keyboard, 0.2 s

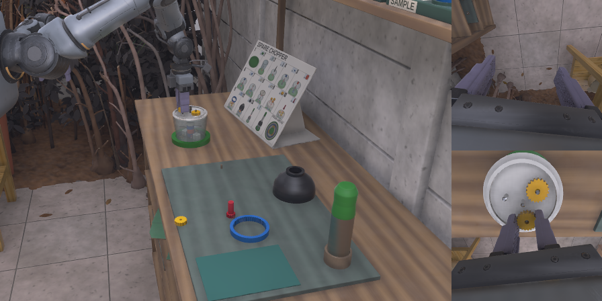R -145 588 1508, 0 100 0, 41 0 -91, 28. L -667 576 1791, 0 100 0, -100 0 3, 94. Base. Camera 716, 0 45 89, 100 0 0

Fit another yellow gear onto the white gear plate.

R> f3 x3
